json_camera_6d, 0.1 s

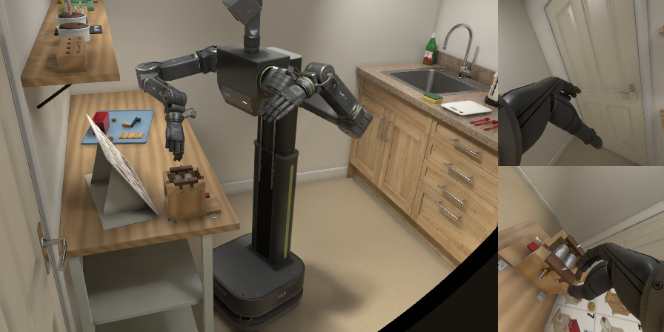R -259 -38 1615, -20 91 37, 32 42 -85, 35, tips 13 16 105, 20 64 105, 6 64 105, -8 34 56, -18 33 50. L 57 -141 1281, -62 76 22, 32 -2 95, 81, tips 13 10 103, 18 -89 104, 3 -90 105, -11 -90 102, -24 -88 86. Base. Camera 924, 2 -88 -47
{"right": {"position": [-0.259, -0.038, 1.615], "rotation": [0.927, 0.052, 0.371, 0.317, 0.418, -0.851], "gripper": 0.035, "thumb": [0.013, 0.016, 0.105], "index": [0.020, 0.064, 0.105], "middle": [0.006, 0.064, 0.105], "ring": [-0.008, 0.034, 0.056], "little": [-0.018, 0.033, 0.050]}, "left": {"position": [0.057, -0.141, 1.281], "rotation": [-0.719, -0.655, 0.233, 0.322, -0.016, 0.947], "gripper": 0.081, "thumb": [0.013, 0.010, 0.103], "index": [0.018, -0.089, 0.104], "middle": [0.003, -0.090, 0.105], "ring": [-0.011, -0.090, 0.102], "little": [-0.024, -0.088, 0.086]}, "base": [0.000, 0.000, 0.000]}

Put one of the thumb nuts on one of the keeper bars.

{"right": {"position": [-0.313, -0.078, 1.642], "rotation": [0.950, 0.007, 0.312, 0.281, 0.413, -0.866], "gripper": 0.035, "thumb": [0.013, 0.016, 0.105], "index": [0.020, 0.063, 0.105], "middle": [0.006, 0.063, 0.105], "ring": [-0.008, 0.034, 0.056], "little": [-0.018, 0.033, 0.050]}, "left": {"position": [0.057, -0.142, 1.281], "rotation": [-0.719, -0.654, 0.234, 0.322, -0.015, 0.947], "gripper": 0.081, "thumb": [0.013, 0.010, 0.103], "index": [0.018, -0.089, 0.104], "middle": [0.003, -0.090, 0.105], "ring": [-0.011, -0.090, 0.102], "little": [-0.024, -0.088, 0.086]}, "base": [0.000, 0.000, 0.000]}
